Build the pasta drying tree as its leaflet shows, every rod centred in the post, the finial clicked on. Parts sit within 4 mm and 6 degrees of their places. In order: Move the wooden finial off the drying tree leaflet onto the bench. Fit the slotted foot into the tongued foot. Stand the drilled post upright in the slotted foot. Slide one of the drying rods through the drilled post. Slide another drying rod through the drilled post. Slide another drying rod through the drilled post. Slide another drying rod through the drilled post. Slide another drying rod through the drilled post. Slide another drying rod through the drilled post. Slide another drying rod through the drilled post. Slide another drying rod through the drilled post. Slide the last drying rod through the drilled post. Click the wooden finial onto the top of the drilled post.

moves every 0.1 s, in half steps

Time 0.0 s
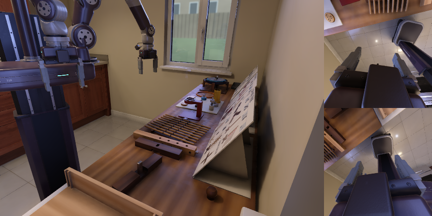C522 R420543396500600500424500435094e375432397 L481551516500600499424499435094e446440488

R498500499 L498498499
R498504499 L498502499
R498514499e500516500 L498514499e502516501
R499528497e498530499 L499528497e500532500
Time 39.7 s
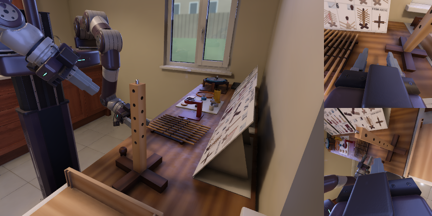C522 R458536370561571536491551414000e393439377 L484594427578540452445507417056e449505438

R540470518529516514500 L518538599523496531500
R543470517529518514500 L513532580523498533500
R541470516531518515500 L507528561522498535500
R539470515531516515500 L503520547522500535500
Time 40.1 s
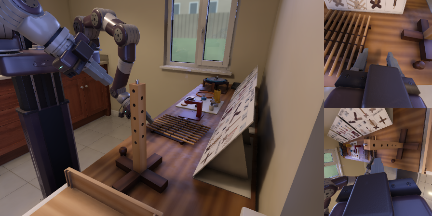C522 R467531373557570544474566429000e397439378 L487601442566565462444507417056e463499451

R539470515529516514500 L500516538522500535500
R541470516529518514500 L501514534521500537500
R540470518529516514500 L499514534521500537500
R540468518531516515500 L499514535520500536500
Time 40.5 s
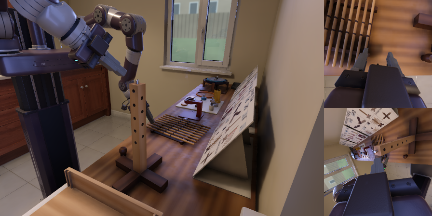C522 R476525376554566551459575448000e402441379 L487605450546584473443505418056e470489459

R539468515531518515500 L499512535520500534500
R539468515529518514500 L499512535522500535500
R537478515527516513500 L499510534522500535500
R534496513525514513500 L499510534521500537500
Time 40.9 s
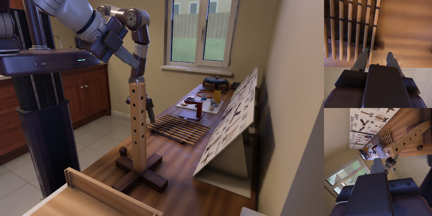C522 R485520379554561558445577469000e406444379 L486608457523596486441503419056e473483464

R524512510518510508500 L499510534520500534500
R511526504 L499508529517500531500
R500524500 L498506525515500524500
R496512501 L498502518513500517500
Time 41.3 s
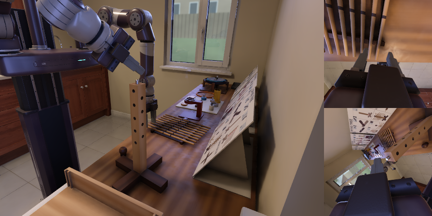C522 R487525380554559560442577476000e409450377 L486610463503600498441500419056e476482468

R496502501 L497500509509500511500
hold
L499500502
hold
hold
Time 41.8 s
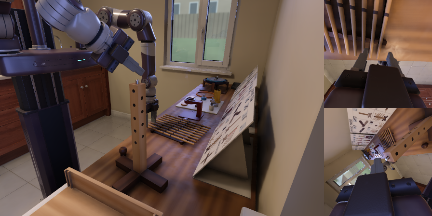C522 R487525380554559560442578476000e409450377 L486610464500600501441500419056e476483468

hold
hold
R496498499 L496498499
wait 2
L498498499
hold
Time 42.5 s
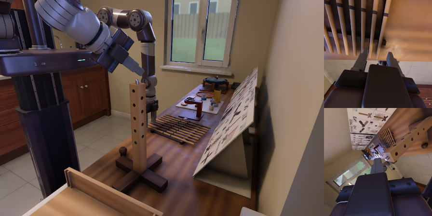C522 R487525379554559560442578476000e409450377 L486610463500600501441500419056e476483468

L498498499500500500460
hold
L497498501
hold
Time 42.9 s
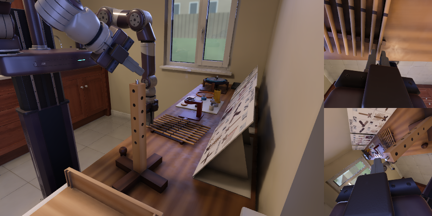C522 R487525379554559560442578476000e409450377 L486610463500600501441500419016e476483468

L497500501
L496506501500498500500
L494514498
L496522499500498500500
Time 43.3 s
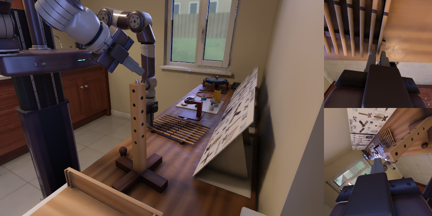C522 R487525379554559560442578476000e409450377 L485612463499600501442500419016e476485467

L498526499
L497526501
L497522501
L497512501
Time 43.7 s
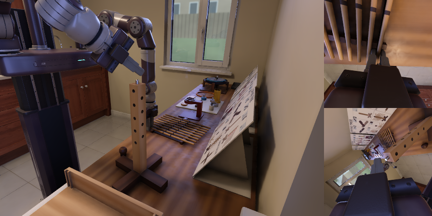C522 R487525379554559560442578476000e409450377 L485618463499600501442500419016e476490467

hold
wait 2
L498498499500500500484
hold
hold
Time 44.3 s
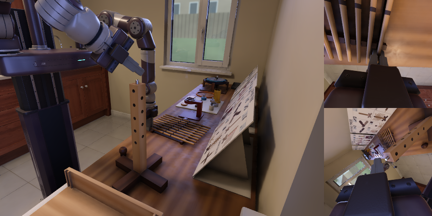C522 R487525379554559560442578476000e409450377 L485618463499600501442500419009e476491467

hold
R496504501502500501500 L499486502
R493512502 L499462502
R493518502501498503500 L506446496501508498500
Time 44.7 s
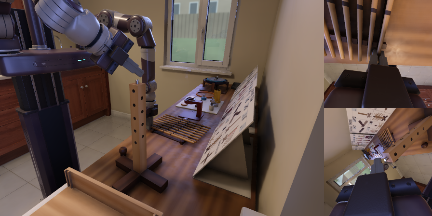C522 R487526379554559560441578476000e409451377 L486614463499600501442500419009e476487467

R493516502 L518446489501522498500
R496512501 L528454484500532500500
R497510501 L535464482500538500500
R497510501 L538468481499538497500
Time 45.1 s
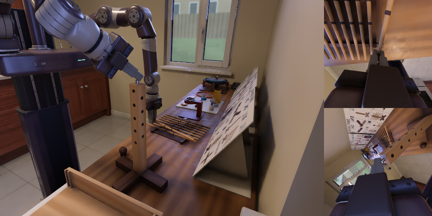C522 R486528379553559561441577476000e410452376 L491605460500600500427500432009e475479467

L538470481499538497500
L539472479501538498500
L538474481501538498500
L539472479499538497500
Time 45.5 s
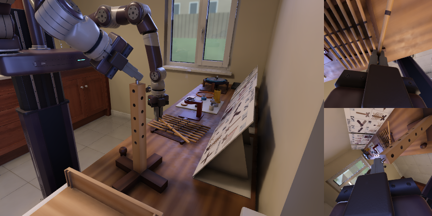C522 R486528379553559561442578476000e410453376 L499599456501600500411501455009e475476466

L538470481499538497500
L536470480501540498500
L536470480501538498500
L536474480501538498500
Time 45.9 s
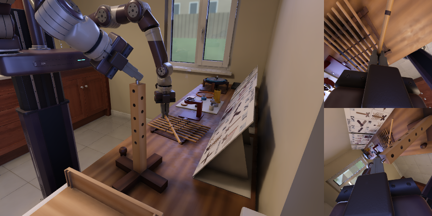C522 R486528379553559561442578476000e410453376 L507593452502600499402502483009e475475466

L538476481499538497500
L539476479499538497500
L536480480499538497500
L536482480499538497500
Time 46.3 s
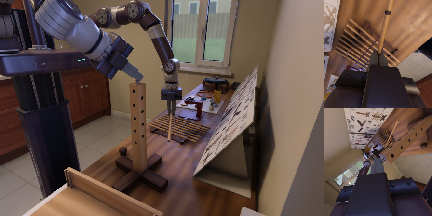C522 R486528379553559561442578476000e410453376 L515589448503600498401503511009e475475466

L536486480499538497500
L539488479501538498500
L537490479501538498500
L534492482499536497500
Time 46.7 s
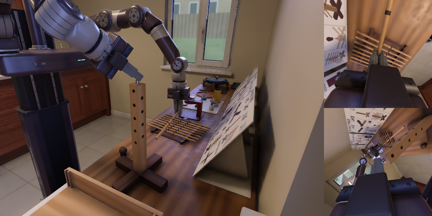C522 R486528379553559561442578476000e410453376 L523586443503600497408504538009e476480466

L531492483499532497500
R497510503 L525492487499526497500
L518494489499520497500
L511496493499512497500
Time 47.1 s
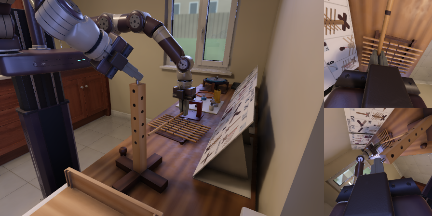C522 R486528379553559561442578476000e410453376 L529585440503600495417505556009e476485466

hold
L500498500
hold
hold
L498502499504500501500
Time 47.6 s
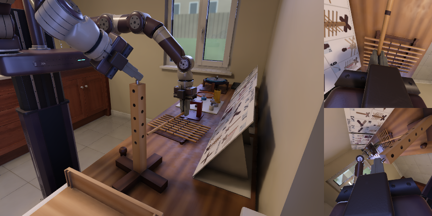C522 R486528379553559561442578476000e410453376 L529585440504600495418506558009e476486466

L498504499506500502500
hold
hold
hold
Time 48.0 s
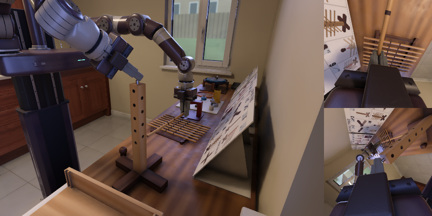C522 R486528379553559561442578476000e410453376 L529586440503600498418504558009e476488465

L492498493500502500500
L486498485498502499500
L485498480
L485498482498502499500
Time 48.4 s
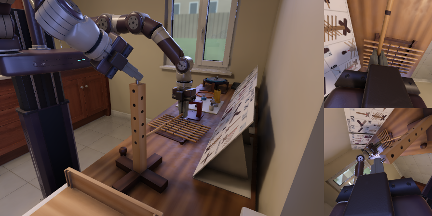C522 R486528379553559561442578476000e410453376 L527586437503600497419505559009e476486464

L491498489
hold
hold
hold
L499500497498500499500
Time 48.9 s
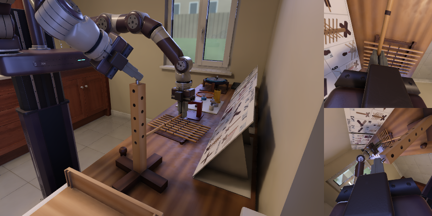C522 R486528379553559561442578476000e410453376 L527586436504600496420505559009e475486463

L502502494498502499500
L499502489498502499500
L496500488498502499500
L493498489
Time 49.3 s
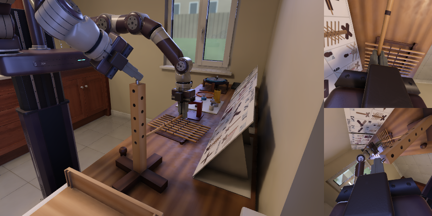C522 R486528379553559561442578476000e410452376 L527586434504600495420506560009e475486462

L491500489
L489500488
hold
hold
hold
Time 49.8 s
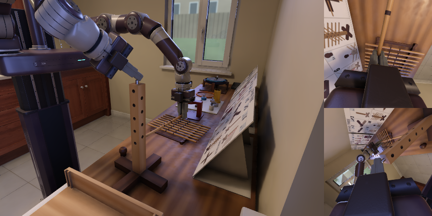C522 R486528379553559561442577476000e410452376 L526586434504600495420506560009e475486462

L499498504
L506498513
L513498519
L512500521
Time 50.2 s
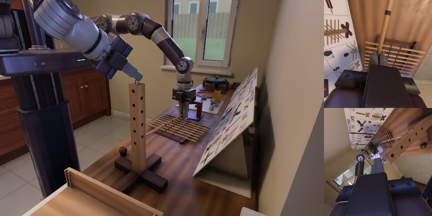C522 R486528379553559561442578476000e410452376 L528586436504600495420506560009e475487463

L508500513
L503500505501500498500
hold
L498498499
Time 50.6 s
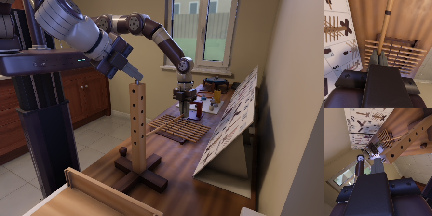C522 R486528379553559561442578476000e410452376 L529586437505600495420507560009e476487464

L497498501
L492498506499496502500
L484498509501492503500
L481498513504490501500
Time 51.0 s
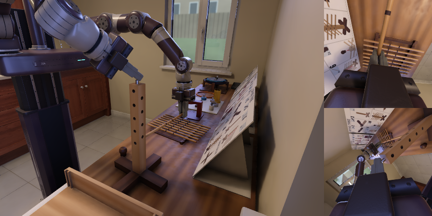C522 R486528379553559561442578476000e410452376 L527586439504600496418506557009e476485464

L482498511504490501500
L487500508
hold
hold
hold
